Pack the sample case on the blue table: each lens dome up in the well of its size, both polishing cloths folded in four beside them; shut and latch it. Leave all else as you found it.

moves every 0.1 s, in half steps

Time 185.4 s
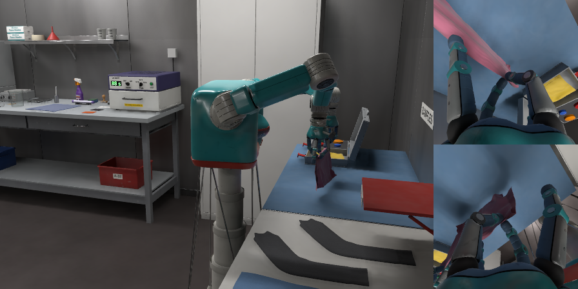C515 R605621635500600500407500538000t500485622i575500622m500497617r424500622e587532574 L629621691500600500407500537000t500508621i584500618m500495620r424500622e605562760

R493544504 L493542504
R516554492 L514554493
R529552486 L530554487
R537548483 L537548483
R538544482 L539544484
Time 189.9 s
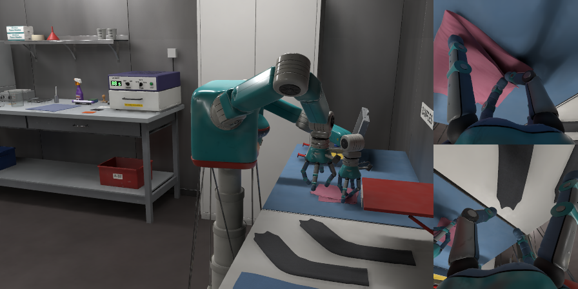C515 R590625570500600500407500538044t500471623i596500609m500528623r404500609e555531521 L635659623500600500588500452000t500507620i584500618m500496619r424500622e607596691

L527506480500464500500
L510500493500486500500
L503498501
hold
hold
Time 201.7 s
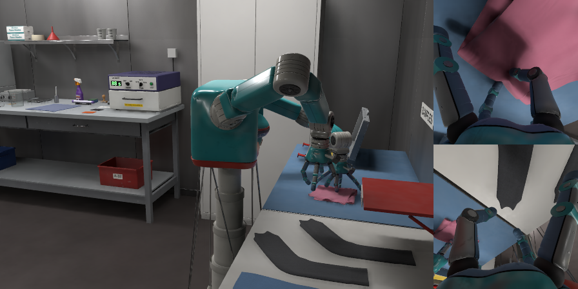C515 R590625570500600500407500538044t500471623i596500609m500528623r404500609e555531521 L632662649500600499452499412020t500517622i596500608m500484624r404500608e612596719

L498500497m500507499
L495500496m500507499
L494500494m500508498
L493502493m500509498
L495502492m500509498
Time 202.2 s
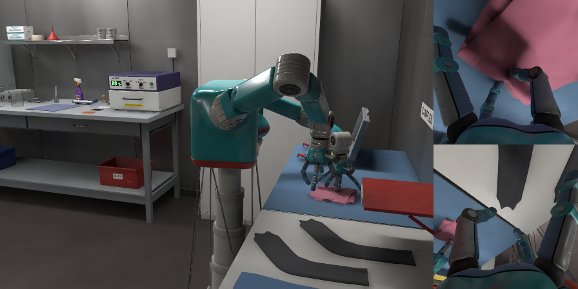C515 R590625570500600500407500538044t500471623i596500609m500528623r404500609e555531521 L631661649501600500453500412019t500518622i596500608m500486625r404500608e612596718

L493502493m500509498
L493502493m500510498
L492502491m500511498
L493498493t500497499i500500501m500511494
L494490494t500491497i498500502m500519489r503500503
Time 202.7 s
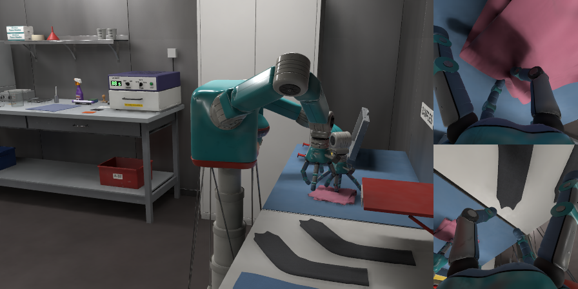C515 R590625570500600500407500538044t500471623i596500609m500528623r404500609e555531521 L631661648501600500452500412014t500519623i596500608m500492625r404500608e612596717

L496472498t500486494i495500504m500523485r505500504
L498456501500500500500t500488494i495500504m500517488r505500504
L500450500t500490495i495500504m500514490r505500504
L500454500i495500504r505500504
L498470501i495500504r505500504
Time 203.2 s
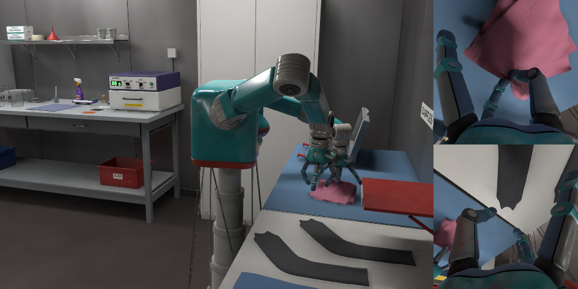C515 R590625570500600500407500538044t500471623i596500609m500528623r404500609e555530521 L630653647500600500452500412001t500514621i591500613m500500620r409500613e613591718

L498486501i494500504r506500504
L498494501i494500504r506500504
Li494500504r506500504
Li494500503r506500503
Li494500503r504500502
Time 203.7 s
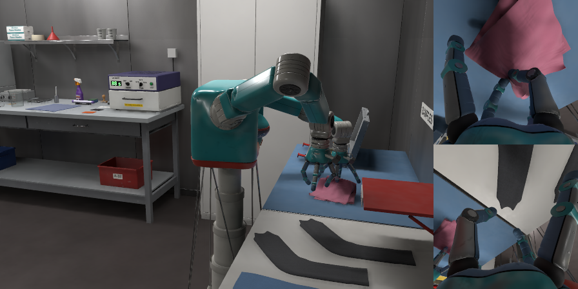C515 R590625570500600500407500538044t500471623i596500609m500528623r404500609e555531521 L630650648500600500452500412001t500514621i582500619m500500620r418500619e614590718

L499496506500496500500
L499486534500480500500i496500502r503500501
L498478566500464500500i496500502
L492474582500466500500r503500501
L486474584500478500500r502500501
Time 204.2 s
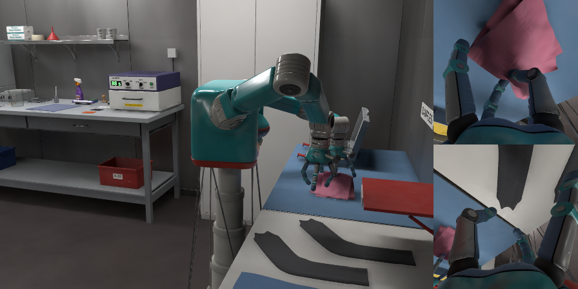C515 R590625570500600500407500538044t500471623i596500609m500528623r404500609e555531521 L630647657500600500469500405001t500514621i576500621m500500620r423500621e613589730

L485476582
L486480584500502500500
L491486585500508500500
L498492585501510502500
L507496584501510502500
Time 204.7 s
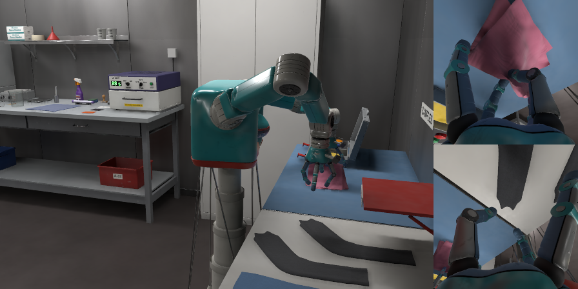C515 R590625570500600500407500538044t500471623i596500609m500528623r404500609e555531521 L628643682500600500470500404001t500514621i575500622m500500620r424500622e607584752

L513498585
L517498584502504499500
L519498583
L522496581500500500500
L525496582
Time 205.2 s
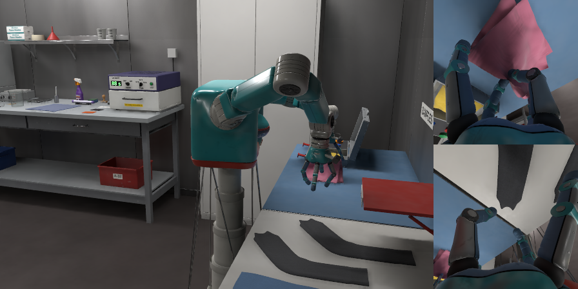C515 R590625570500600500407500538044t500471623i596500609m500528623r404500609e555531521 L633643705500600500467500406001t500514621i575500622m500500620r424500622e597579768

L525498582
L525496582
L526496583
L525494582
L526494579
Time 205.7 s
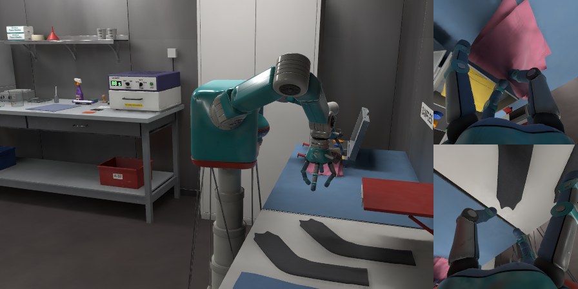C515 R590625570500600500407500538044t500471623i596500609m500528623r404500609e555531521 L640642728500600500467500405001t500514621i575500622m500500620r424500622e589574778

L524494577
L523492576
L522492574
L524492573
L523492571
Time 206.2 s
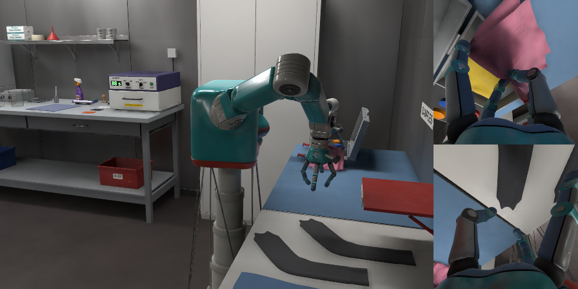C515 R590625570500600500407500538044t500471623i596500609m500528623r404500609e555531521 L646641746500600500468500405001t500514621i575500622m500500620r424500622e584571781

L524494573
L523498571
L518506560
L514512551
L513518542
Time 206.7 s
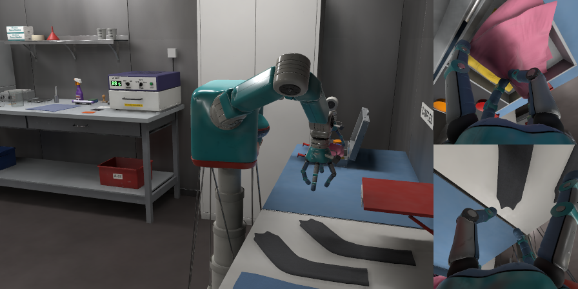C515 R590625570500600500407500538044t500471623i596500609m500528623r404500609e555531521 L653643766500600500468500405001t500514621i575500622m500500620r424500622e584572782

L513522537
L511524536
L510522534
L504512521t500494497i506500497m500505495r495500497
Lt500502500i513500493m500490501r487500493
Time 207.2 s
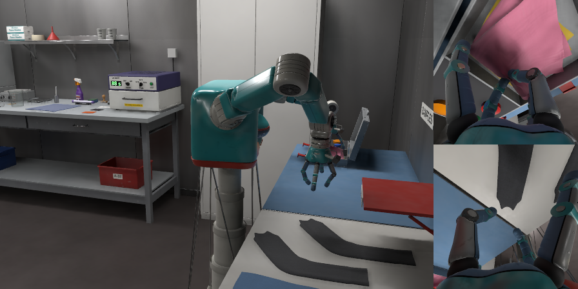C515 R590625570500600500407500538044t500471623i596500609m500528623r404500609e555531521 L656649774500600500468500405001t500514621i576500622m500500620r424500621e586576780

L498496501500500500500t500508502i520500487m500479503r485500491
Lt500510502m500477503
Lm500483503r490500492
Lt500503500i505500496m500492501r492500494
hold
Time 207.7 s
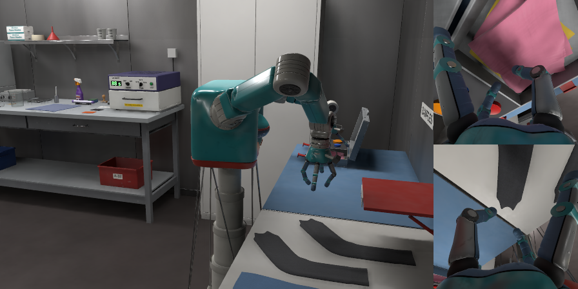C515 R590625570500600500407500538044t500471623i596500609m500528623r404500609e555531521 L656649775500600500468500405032t500523623i595500609m500478623r406500611e586576780

hold
hold
R498460501 L500492500
R498424501 L500484500
R497410499 L497474499
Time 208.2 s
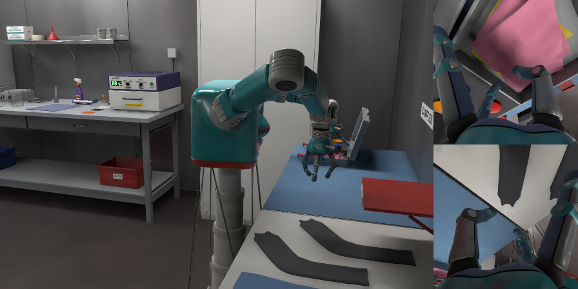C515 R590615570500600500407500538044t500471623i596500609m500528623r404500609e551527521 L656647775500600500468500405032t500523623i597500608m500477623r403500608e586575780

R497412499 L496464501
R500412500e464470500 L498444501
R500412500e466470503 L500432500
R498416501 L497454499
R497424499 L497482499
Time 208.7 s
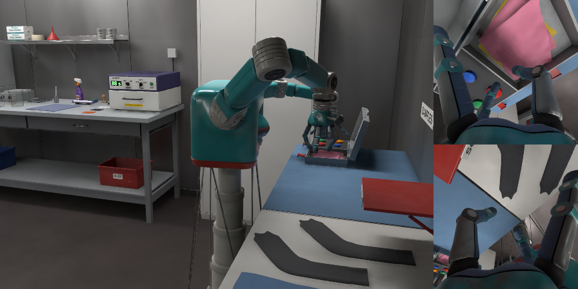C515 R590594570500600500407500538044t500471623i596500609m500528623r404500609e541520520 L656635775500600500467500405032t500523623i597500608m500477623r403500608e584569781

R500450500
R500478500
hold
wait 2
R498498501
hold
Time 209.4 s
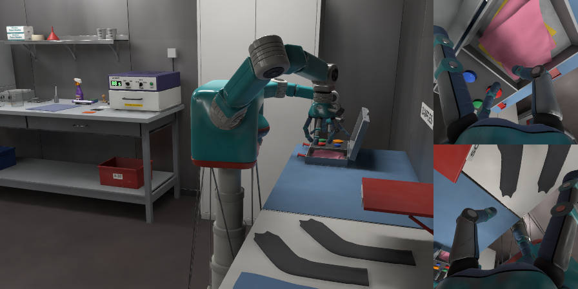C515 R590588570500600500407500538044t500471623i596500609m500528623r404500609e539519520 L656635775500600500468500405032t500523623i597500608m500477623r403500608e584569781

B499500503
B498500509
B497500518
B495500525
L497496502 B494501530
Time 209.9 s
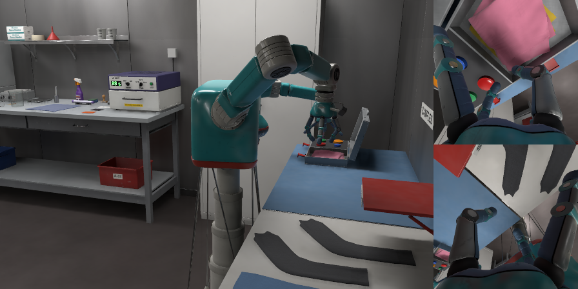C515 R592588574500600500405500532044t500471623i596500609m500528623r404500609e544519521 L647635782500600500473500404032t500523623i597500608m500477623r403500608e576569784

B493502536
R501498502 L498498501 B492503543
B490504549
L498498501 B489505556
B489507563
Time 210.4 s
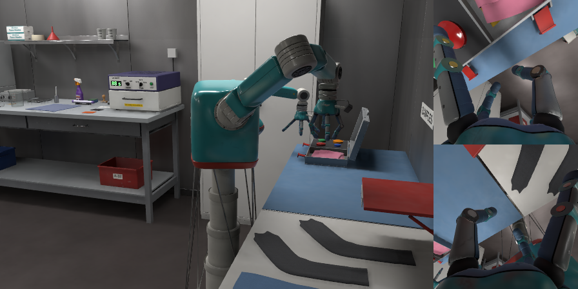C515 R598588585500600500401500517044t500471623i596500609m500528623r404500609e558519526 L618635800500600500489500401032t500523623i597500608m500477623r403500608e550569790

L498498501500498500500 B488508571
B487509580
R500498500 L498498501 B485510588
B485512596
R498498501 B486514603
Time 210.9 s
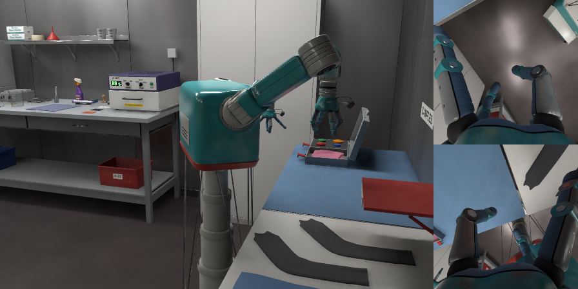C515 R603588603500600500400500494044t500471623i596500609m500528623r404500609e577519536 L574634817500600500512500401032t500523623i597500608m500477623r403500608e511569792

R502498503 L498498501 B486515610
R502498503500498500500 B486516612
B486518613
B486520613
B486522613
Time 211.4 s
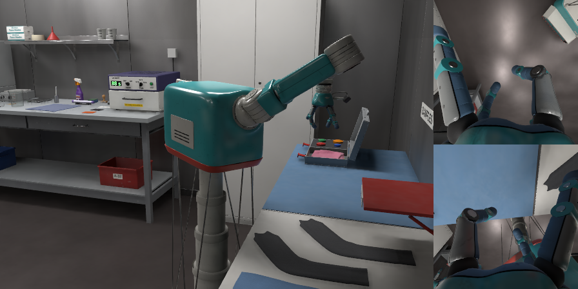C515 R606588628500600500406500466044t500471623i596500609m500528623r404500609e601519558 L519634825500600500539500408032t500523623i597500608m500477623r403500608e461569782

L499500503 B485523613
B484525612
B484527608
B485530606
B485531604
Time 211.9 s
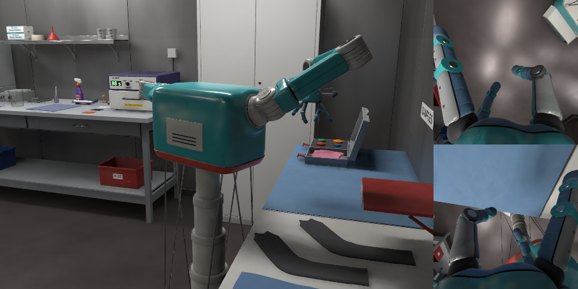C515 R600588657500600500422500438044t500471623i596500609m500528623r404500609e617519586 L454635815500600500567500425032t500523623i597500608m500477623r403500608e417569759

B485533601
R499498498 B486535596
B486537591
B487539583
L503498501 B488540579
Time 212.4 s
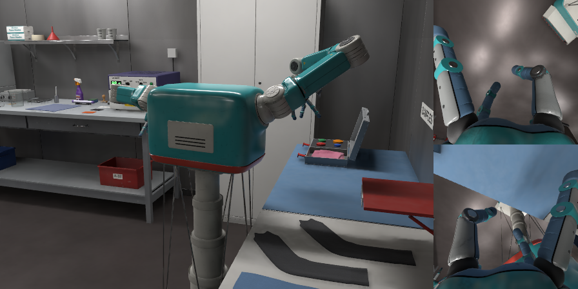C515 R591588678500600500440500420044t500471623i596500609m500528623r404500609e625519613 L411635795500600500583500444032t500523623i597500608m500477623r403500608e388569731

B489542571
R500498500 B489544556
L504498502 B490546547
R502498496500502500500 B490547546
B492548537
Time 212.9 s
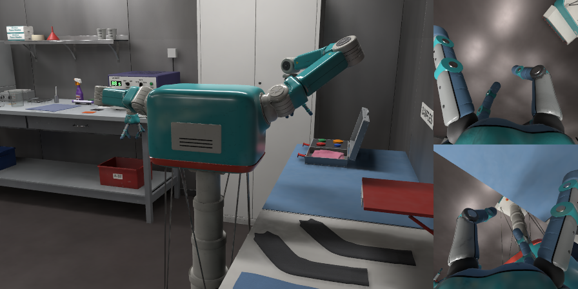C515 R585588687500600500450500414044t500471623i596500609m500528623r404500609e627519631 L391635781500600500589500455032t500523623i597500608m500477623r403500608e375569711

B493549532
B496550524
R501496497 L504498499500502500500 B500551516
B507551506
R498498501 L502500503 B515552486
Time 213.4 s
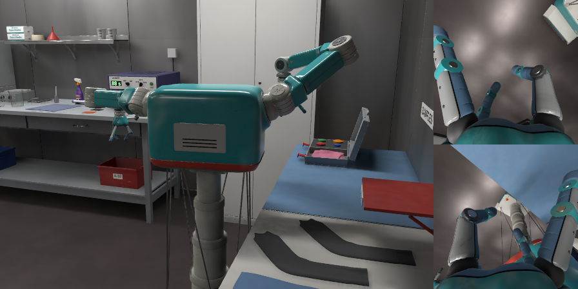C515 R579587696500600500458500409044t500471623i596500609m500528623r404500609e627519644 L377635772500600500593500464032t500523623i597500608m500477623r403500608e368569700

B522551478
R504500499 L504496502 B529551478
L500498500 B536550478
B544549478
B550549478
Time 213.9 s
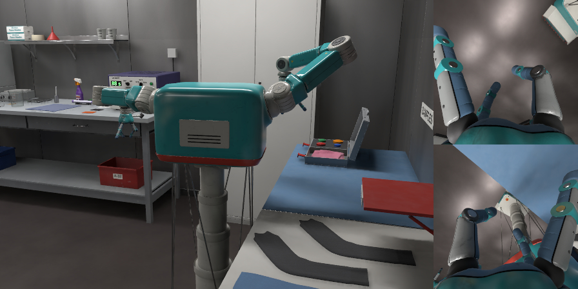C515 R583588713500600500458500409044t500471623i596500609m500528623r404500609e630519659 L382635789500600500593500463032t500523623i597500608m500477623r403500608e372569715

B555548477
B561547477
B565546477
R501498502 B569544477
L501498502 B572543477
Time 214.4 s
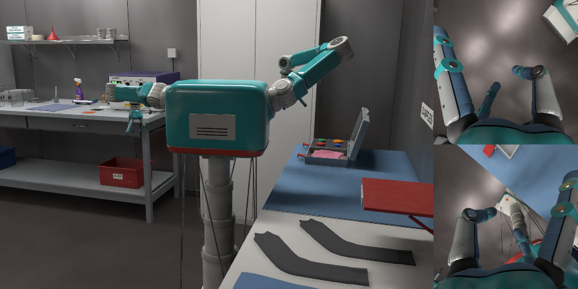C515 R590588742500600500458500409044t500471623i596500609m500528623r404500609e637519689 L388635817500600500593500463032t500523623i597500608m500477623r403500608e379569746

B574542477
B575541477
B576539477
B576538477
B576537477
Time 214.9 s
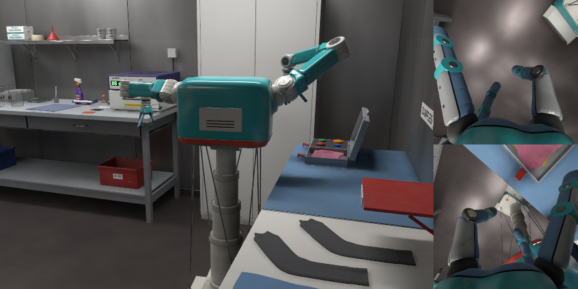C515 R599588784500600500458500409044t500471623i596500609m500528623r404500609e646519727 L398635859500600500593500463032t500523623i597500608m500477623r403500608e387569784

B574536477
B573534477
R501498497 B569533477
B567532476
B562531476
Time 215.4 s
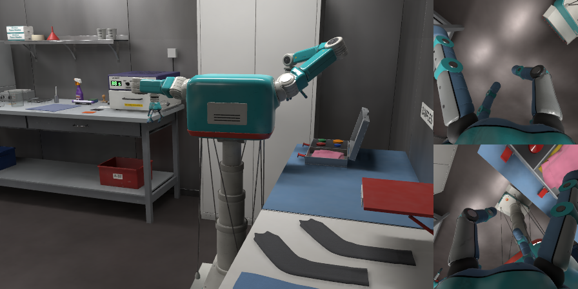C515 R607588816500600500458500409044t500471623i596500609m500528623r404500609e654519764 L405635892500600500593500463032t500523623i597500608m500477623r403500608e395569820

B558530476
B553529476
B547529476
B541528476
B536527476
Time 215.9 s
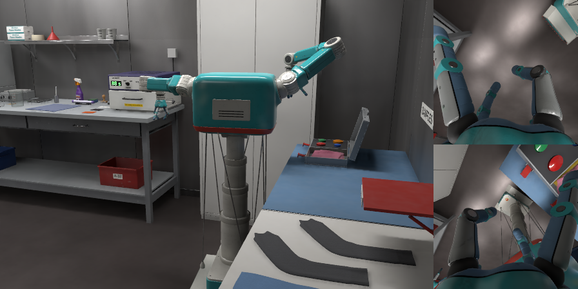C515 R613588843500600499458499409044t500471623i596500609m500528623r404500609e659519789 L411635919500600500593500463032t500523623i597500608m500477623r403500608e401569846

B529527476
B522527476
B515527476
hold
R499496496 B503527473
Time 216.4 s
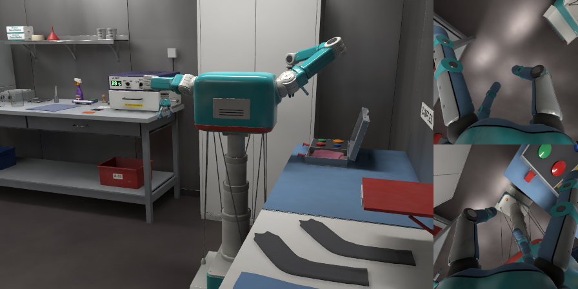C515 R616588849500600499455499411044t500471623i596500609m500528623r404500609e661519794 L416635930500600500592500461032t500523623i597500608m500477623r403500608e405569859

B501525482
B502524483
B502523474
B501523461
R502498496 L506496498 B501522455
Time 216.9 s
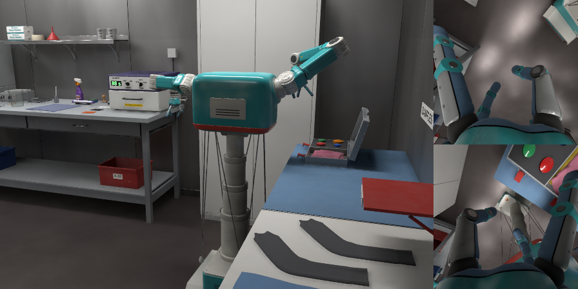C515 R622588837500600500445500417044t500471623i596500609m500528623r404500609e661519781 L434635942500600500587500450032t500523623i597500608m500477623r403500608e412569872

B501520453
B500519442
B500518434
R502498496 L502496499 B500515433
B500513428
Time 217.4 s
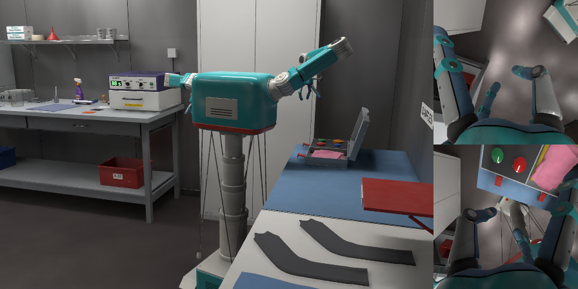C515 R630588815500600500428500431044t500471623i596500609m500528623r404500609e655519753 L470635960500600500573500432032t500523623i597500608m500477623r403500608e432569895

L503498501 B499512422
B499509419
R501498497 B499506420
B499504420
B499502420
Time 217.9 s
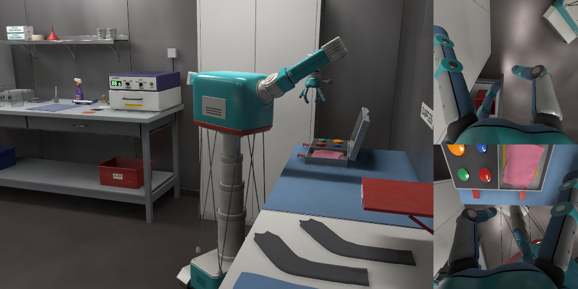C515 R632588785500600500410500456044t500471623i596500609m500528623r404500609e638519718 L523635970500600500550500413032t500523623i597500608m500477623r403500608e467569919

L500498500 B500499421
B501497424
B501495427
B501493431
B501490436
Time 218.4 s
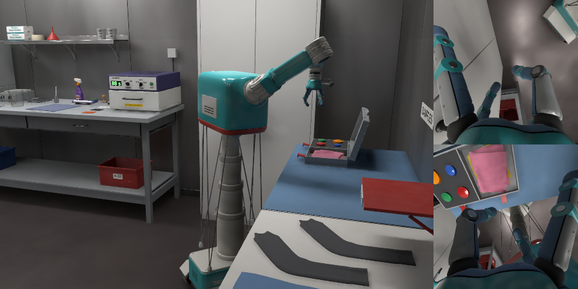C515 R627588758500600500402500481044t500471623i596500609m500528623r404500609e614519691 L572635966500600500524500403032t500523623i597500608m500477623r403500608e505569932

B501488444
B501487452
L497498499 B500485461
B500483470
R498496501 B499482476
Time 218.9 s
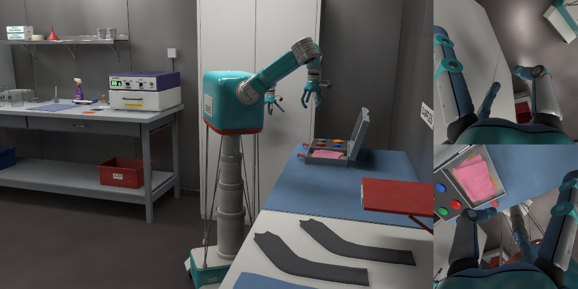C515 R622588743500600500400500498044t500471623i596500609m500528623r404500609e597519679 L601635958500600500508500400032t500523623i597500608m500477623r403500608e531569935

B499481486
L497498502 B499480491
hold
hold
R498498501
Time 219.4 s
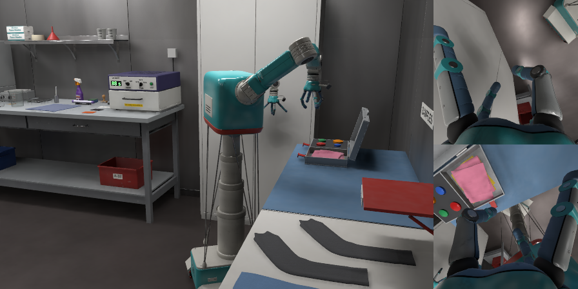C515 R622588742500600500400500499044t500471623i596500609m500528623r404500609e594519677 L604635957500600500507500400032t500523623i597500608m500477623r403500608e535569936

hold
R500498500 L498498501
hold
hold
hold
